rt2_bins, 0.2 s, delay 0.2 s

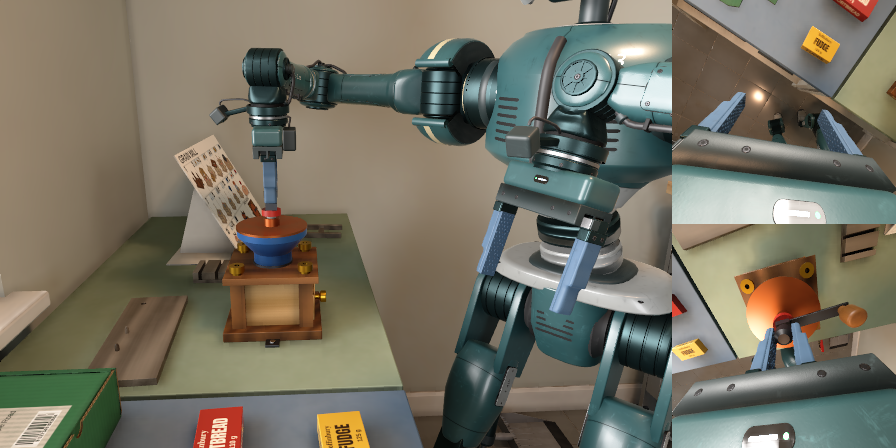R 325 -390 244, -4 -6 -100, -63 -77 7, 22. L 351 93 232, 30 -11 -95, -34 -94 0, 102. Base. Camera 845 333 444, -66 -70 -28, -73 68 0

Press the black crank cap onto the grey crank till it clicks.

0 127 126 127 132 125 128 224 128 128 128 128 128 128 19 128 128 128
